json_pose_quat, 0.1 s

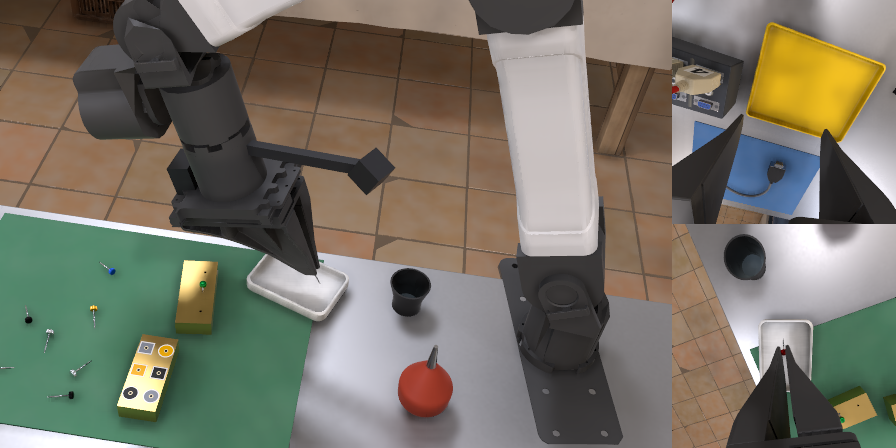R 279 -354 41, -29 11 -95, 33 94 1, 5. L 397 297 115, -5 -4 -100, 6 100 -4, 75. Camera 320 157 609, -8 -70 -71, -100 4 8
{"right": {"position": [0.279, -0.354, 0.041], "rotation": [0.152, -0.164, -0.974, -0.032], "gripper": 0.005}, "left": {"position": [0.397, 0.297, 0.115], "rotation": [0.024, -0.030, -0.999, 0.021], "gripper": 0.075}}

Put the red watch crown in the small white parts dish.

{"right": {"position": [0.281, -0.355, 0.034], "rotation": [0.151, -0.163, -0.974, -0.031], "gripper": 0.004}}
